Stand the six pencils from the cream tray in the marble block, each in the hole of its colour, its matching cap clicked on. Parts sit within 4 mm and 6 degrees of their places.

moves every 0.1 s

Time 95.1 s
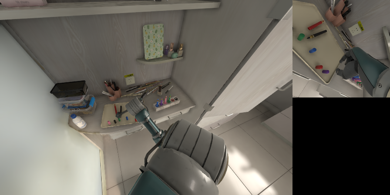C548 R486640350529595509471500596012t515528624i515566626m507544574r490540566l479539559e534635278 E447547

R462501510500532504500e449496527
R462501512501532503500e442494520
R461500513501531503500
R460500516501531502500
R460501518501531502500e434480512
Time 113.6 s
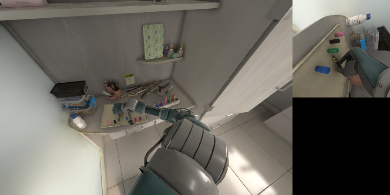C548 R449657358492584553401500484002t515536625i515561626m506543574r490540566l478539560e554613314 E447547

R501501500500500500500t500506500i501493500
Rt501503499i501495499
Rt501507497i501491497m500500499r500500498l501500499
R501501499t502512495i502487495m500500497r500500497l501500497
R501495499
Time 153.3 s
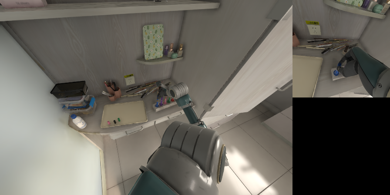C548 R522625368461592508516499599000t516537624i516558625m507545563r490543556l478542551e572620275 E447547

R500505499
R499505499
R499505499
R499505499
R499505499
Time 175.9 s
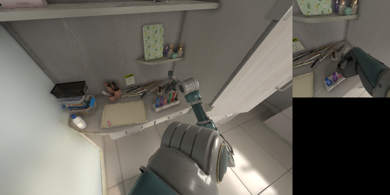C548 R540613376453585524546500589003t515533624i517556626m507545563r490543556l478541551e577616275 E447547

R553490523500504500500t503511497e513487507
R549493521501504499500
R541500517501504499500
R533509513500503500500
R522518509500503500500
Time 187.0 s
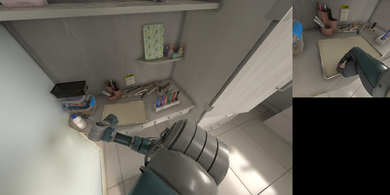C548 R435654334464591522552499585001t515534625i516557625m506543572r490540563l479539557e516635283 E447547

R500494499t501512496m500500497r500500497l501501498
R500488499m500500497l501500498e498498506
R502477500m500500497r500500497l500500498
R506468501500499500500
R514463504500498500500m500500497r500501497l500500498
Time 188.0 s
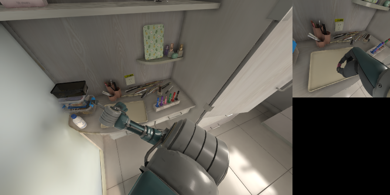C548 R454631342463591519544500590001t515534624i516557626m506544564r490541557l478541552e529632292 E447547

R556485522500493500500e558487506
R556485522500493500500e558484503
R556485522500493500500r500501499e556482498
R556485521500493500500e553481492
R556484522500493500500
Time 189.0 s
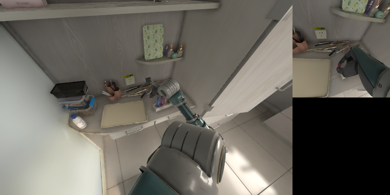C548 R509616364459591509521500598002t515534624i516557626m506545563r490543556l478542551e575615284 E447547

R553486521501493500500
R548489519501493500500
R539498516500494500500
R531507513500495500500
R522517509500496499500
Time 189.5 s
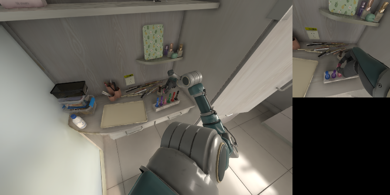C548 R535613374458591503508500600002t515534624i516557626m506545563r490543556l478542551e581611282 E447547

R514521505501497499500
R506519502500497500500
R501513500
R499506500
R499502499
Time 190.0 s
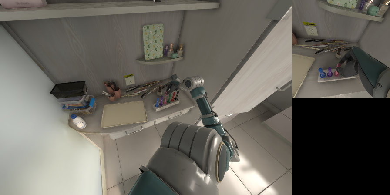C548 R539621376458591501504500600002t515534624i516557626m506545563r490543556l478542551e580612279 E447547

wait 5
R498499500
hold
hold
hold
R500501500t502519494i503482493m500500501r500500501
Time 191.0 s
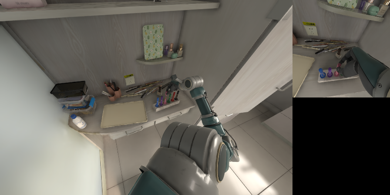C548 R539621376458591501504500600002t515534624i516557626m506545563r490543556l478542551e580612279 E447547

R500502501t504528488i505473487
R500504501499500500500t504530487i505472486e503497501
R500505500i506471485r500501500
R500505499m500500499
R499506499r499500499
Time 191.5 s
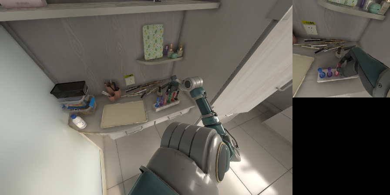C548 R539623376458591500504501600000t515535624i516557625m506545563r490543557l478542551e581612279 E447547

R499506499
R499506499
R500505499
R500505499
R499506500
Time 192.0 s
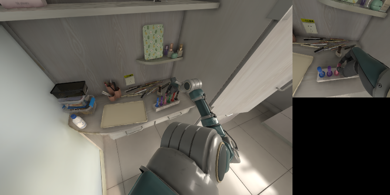C548 R539626376458591500504501600000t515535624i516557625m506545563r489543556l478542551e580613277 E447547

R499506500
R499506499
R499505499
R499505499
R499505500
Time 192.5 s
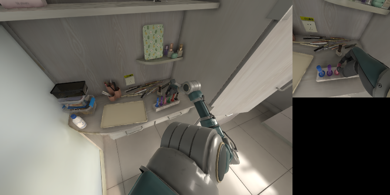C548 R539629376458591500504501600000t515535624i516557625m506545563r489543556l478542551e579613277 E447547

R499505499
R500505499
R500505499
hold
R499500500500500500500
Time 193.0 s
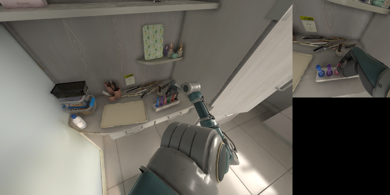C547 R539630377458591501504500600000t515535624i516557625m506545563r489543556l478542551e579614277 E447547

hold
hold
hold
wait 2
R499501499499499499500t502522491i504478490
Rt501508498i501492498
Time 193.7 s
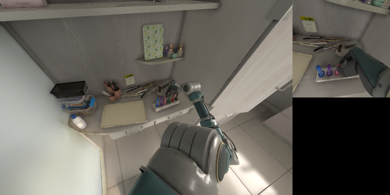C548 R539630377458591501503501600001t515535624i516557625m506545563r489543556l478541551e579614277 E447547

Rt500499500i500501500
Rt500499500i499501500
R499501499500500500500t500498500i500501500
Rt500498500i499502500
R500498499t500495500i499506500m500500502r500499501l500499501
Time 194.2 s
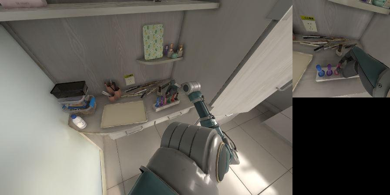C548 R539630377458591500503501600004t515533625i516559626m506545563r489543556l478541551e579614277 E447547

R502494499t500492500i499510499r501497503l500500503
R508483499t500494500i500507500m500499507r500498506l501499503
R516472499500501500500t500497500m500499504r500499505l501499506
R525465499m500499507
R531463499t500501500m500500505r500500502
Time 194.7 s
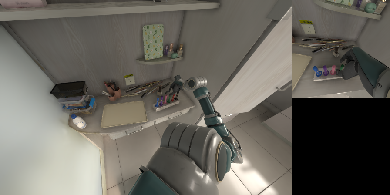C548 R546620376458591501504501600015t515526625i515568626m506543569r490540562l478540557e583610278 E447547

R533465499m500500505r500500502l501499503
R532470499l500500501
R524478499m500500502r500500502l500500501
R514487499r500500502
R505494500
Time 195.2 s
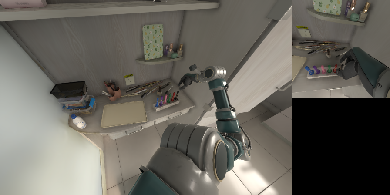C548 R560607376458591500504501600014t515527625i515568626m506543574r490540565l478540559e587604280 E447547

R501498500
hold
hold
hold
hold
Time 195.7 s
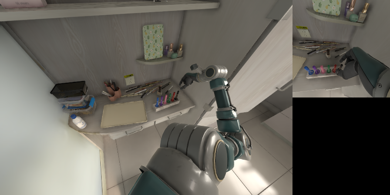C548 R560606376458591500504501600014t515527625i515568626m506543574r490540566l478540559e587604280 E447547

hold
hold
hold
hold
hold
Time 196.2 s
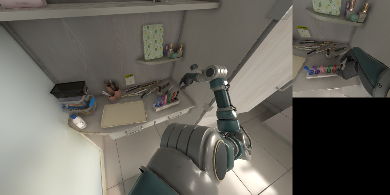C548 R560606376458591500504501600014t515527625i515568626m506543574r490540566l478540559e587604280 E447547

done
